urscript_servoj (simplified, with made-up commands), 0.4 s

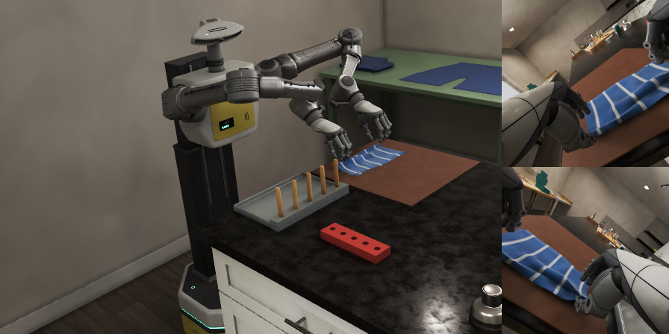R joints 107 24 -91 102 -126 82 -71, 578 102 961, 24 0 -97, 97 0 24, 37, tips 14 24 134, 25 77 135, 7 77 135, -11 78 131. L joints 77 90 -97 139 20 -57 98, 578 306 960, 24 0 -97, -97 0 -24, 37, tips 14 -24 134, 25 -77 135, 7 -77 135, -12 -78 131. Torso joints 657. Base. Camera 1855 -1336 1791, -71 57 -40, 66 74 -11
right: servoj([1.8725, 0.4184, -1.5824, 1.7880, -2.2031, 1.4364, -1.2430])
right: rq_move(164)
right: set_thumb([0.014, 0.024, 0.134])
right: set_index([0.025, 0.077, 0.135])
right: set_middle([0.007, 0.077, 0.135])
right: set_ring([-0.011, 0.078, 0.131])
left: servoj([1.3460, 1.5670, -1.6997, 2.4289, 0.3530, -0.9870, 1.7040])
left: rq_move(165)
left: set_thumb([0.014, -0.024, 0.134])
left: set_index([0.025, -0.077, 0.135])
left: set_middle([0.007, -0.077, 0.135])
left: set_ring([-0.012, -0.078, 0.131])
set_torso([0.657])
set_base([0.000, 0.000, 0.0000])

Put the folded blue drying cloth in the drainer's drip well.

right: servoj([1.8692, 0.4724, -1.5138, 1.6548, -1.9784, 1.3653, -1.4749])
right: rq_move(153)
right: set_thumb([0.014, 0.022, 0.134])
right: set_index([0.025, 0.080, 0.135])
right: set_middle([0.007, 0.079, 0.135])
right: set_ring([-0.011, 0.080, 0.131])
left: servoj([1.5300, 1.5540, -1.6819, 2.3763, 0.8123, -0.9886, 1.4724])
left: rq_move(153)
left: set_thumb([0.013, -0.022, 0.134])
left: set_index([0.025, -0.079, 0.135])
left: set_middle([0.007, -0.079, 0.135])
left: set_ring([-0.012, -0.080, 0.131])
set_base([0.000, 0.000, 0.0001])
